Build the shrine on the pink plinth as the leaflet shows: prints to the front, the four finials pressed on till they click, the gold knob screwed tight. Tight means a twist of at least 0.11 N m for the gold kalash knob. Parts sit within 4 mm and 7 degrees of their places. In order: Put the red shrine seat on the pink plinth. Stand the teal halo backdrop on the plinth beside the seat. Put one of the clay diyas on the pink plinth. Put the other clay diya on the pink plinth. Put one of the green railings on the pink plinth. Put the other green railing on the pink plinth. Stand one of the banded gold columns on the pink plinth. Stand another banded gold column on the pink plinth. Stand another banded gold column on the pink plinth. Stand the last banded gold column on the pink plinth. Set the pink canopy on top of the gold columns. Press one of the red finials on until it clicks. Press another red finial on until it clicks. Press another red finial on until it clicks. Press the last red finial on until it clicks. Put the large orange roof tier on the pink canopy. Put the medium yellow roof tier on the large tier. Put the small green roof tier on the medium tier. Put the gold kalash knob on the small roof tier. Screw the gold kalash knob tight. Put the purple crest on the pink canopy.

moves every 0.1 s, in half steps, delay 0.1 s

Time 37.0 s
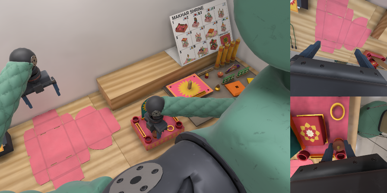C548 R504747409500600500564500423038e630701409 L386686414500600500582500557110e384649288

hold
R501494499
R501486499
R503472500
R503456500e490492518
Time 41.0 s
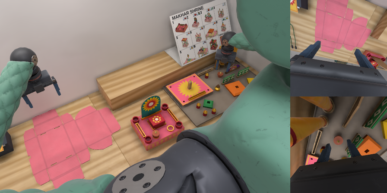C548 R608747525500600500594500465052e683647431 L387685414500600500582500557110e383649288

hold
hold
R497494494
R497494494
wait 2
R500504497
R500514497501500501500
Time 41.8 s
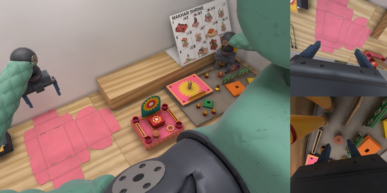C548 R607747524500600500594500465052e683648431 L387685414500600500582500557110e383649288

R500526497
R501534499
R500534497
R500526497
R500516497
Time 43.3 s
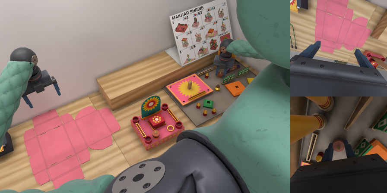C548 R607757524500600500594500465034e679653430 L387685414500600500582500557110e383649288

R500460497
R498446493
R485434478
R468432458500502500500
R450448436
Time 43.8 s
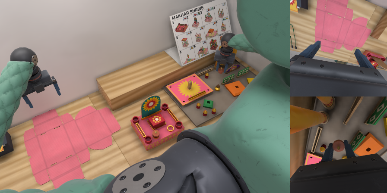C548 R605745522500600500594500465034e683648430 L387685414500600500582500557110e383649288

R439470421500504500500
R432486411e493512499
R430492410500504500500
R431492413499504501500
R432492414499504501500
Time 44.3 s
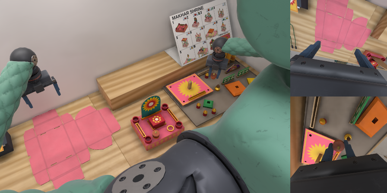C548 R586739498500600501592500461034e686647428 L387686414500600500582500557110e384649288

R430494410500504500500
R432494411500504500500
R433492413500504500500
R433494413500504500500
R432494414500504500500e462542500
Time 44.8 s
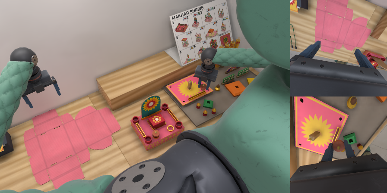C548 R568738475500600501591500458034e682655426 L387685414500600500582500557110e384649288

R431494413499504501500
R431492413499504501500
R435494414500504500500
R432494411500504500500
R432494411499504499500
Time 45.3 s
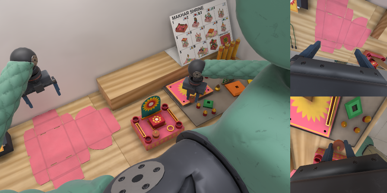C548 R549737452499600500589501454034e672667424 L387685414500600500582500557110e384649288

R432494411e436556496
R431494413500504500500e435554495
R431494413
R435496414500504500500
R441502422500504500500
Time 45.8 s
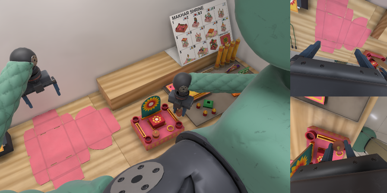C548 R530737428500600500587500451034e656682421 L386686414500600500582500557110e384649288

R450510433500504500500
R468518455
R486520479
R500514494
R503504497
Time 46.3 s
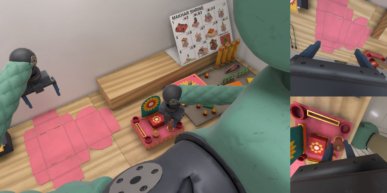C548 R522741418500600500586500450034e649690416 L386686414500600500582500557110e384649288

hold
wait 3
R503498500
R504498501
hold
hold
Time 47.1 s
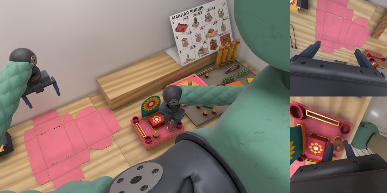C548 R522741418500600500586500450034e649689416 L386686414500600500582500557110e384649288

hold
R501506499e493498505
R501514499e493500505
R503518500
R503518500
R500514500
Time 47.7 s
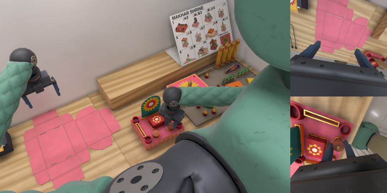C548 R522745418500600500586500450034e649690416 L386686414500600500582500557110e384649288

R500512500
R501508499
hold
hold
R501500499499500501514
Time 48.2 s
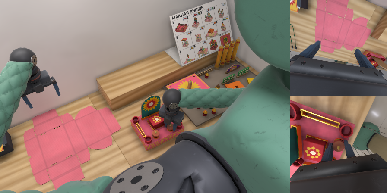C548 R522747419500600500586500450034e649690416 L386686414500600500582500557110e384649288

R501500499499500501509
hold
hold
R503492500
R503482500
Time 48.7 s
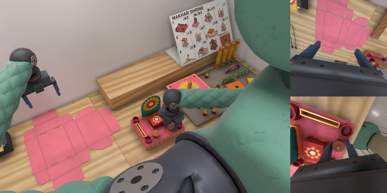C548 R522747419500600499586500450043e649690416 L386686414500600500582500557110e384649288

R501466499
R501450499
R513440509500502500500
R531434525500504500500
R550450546500508500478e537460525
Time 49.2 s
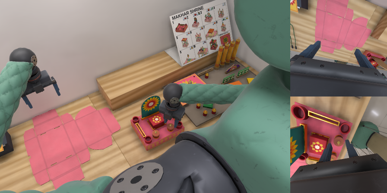C548 R523737419499600500586500449043e650688418 L386686414500600500582500557110e384649288

R567472563500512500500e553452521
R576492571500514500500e560454511
R577502573500512500500e558456507
R577506573500510500500e556454507
R577508573501510499500e554452506
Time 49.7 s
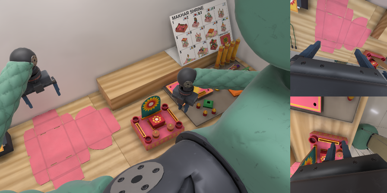C548 R542731438499600500580500440021e670672421 L387685414500600500582500557110e384649288

R576508574501512499500
R574506573500512500500
R576506571500512500500
R577506573501512501500
R576506571500512500500
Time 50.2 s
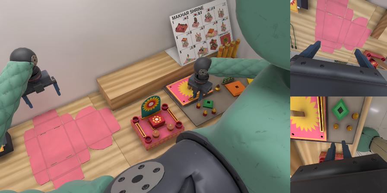C548 R563734458500600500573500432021e684659421 L387685414500600500582500557110e384649288

R576506574501512499500
R574506573501512499500e522464506
R576506571500512500500
R574504573501512501500
R576504571503512500500
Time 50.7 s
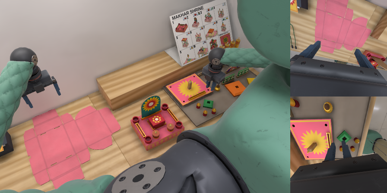C548 R583736479500600500565500424021e693647421 L387685414500600500582500557110e384649288

R576504571501512499500
R576504571500512500500
R576506571500512500500
R574506573501512499500
R571510567501512499500
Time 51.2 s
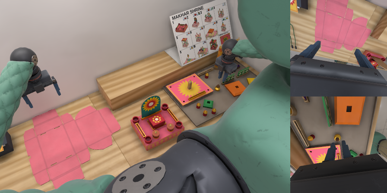C548 R604739499500600500555500417021e696642421 L387685414500600500582500557110e384649288

R562514559501510499500
R549518544501508499500
R527520524
R510514507
hold
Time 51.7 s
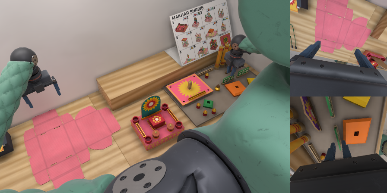C548 R617744512500600500550500413021e695644422 L387685414500600500582500557110e384649288

hold
R500496497
hold
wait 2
R498494496
hold
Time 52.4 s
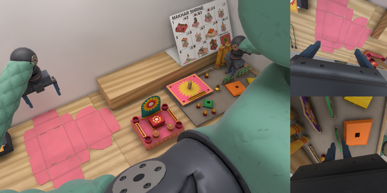C548 R617745512500600500550500413021e695644422 L387685414500600500582500557110e384649288

hold
R500496497
hold
R500498497
R500508497500502503500
R499520499
R499532499
